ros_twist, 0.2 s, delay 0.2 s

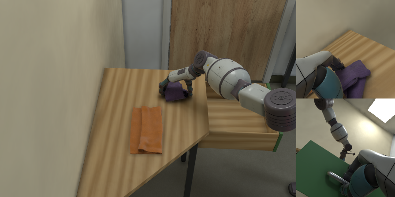R 354 -106 690, 88 -1 -47, 47 -1 88, 0, tips 22 46 153, 30 63 155, 6 62 152. L 863 -133 804, 0 0 -100, -99 11 0, 112, tips 22 6 154, 30 -126 155, 6 -127 154. Base. Camera 946 1125 2010, 3 -71 -71, -100 -5 0

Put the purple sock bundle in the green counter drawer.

right_twist: {linear: {x: 0.000, y: 0.000, z: 0.000}, angular: {x: 0.00, y: 0.00, z: 0.00}}
right_gripper: {position: 0.000}
right_thumb: {thumb_x: -0.002, thumb_y: -0.013, thumb_z: -0.001}
right_index: {index_x: 0.001, index_y: 0.017, index_z: -0.001}
right_middle: {middle_x: -0.001, middle_y: 0.012, middle_z: -0.001}
left_twist: {linear: {x: 0.000, y: 0.000, z: 0.000}, angular: {x: 0.00, y: 0.00, z: 0.00}}
left_gripper: {position: 0.080}
left_thumb: {thumb_x: 0.000, thumb_y: -0.037, thumb_z: 0.000}
left_index: {index_x: 0.000, index_y: 0.035, index_z: 0.001}
left_middle: {middle_x: 0.000, middle_y: 0.035, middle_z: 0.001}
cmd_vel: {linear: {x: 0.000, y: 0.000}, angular: {z: 0.00}}
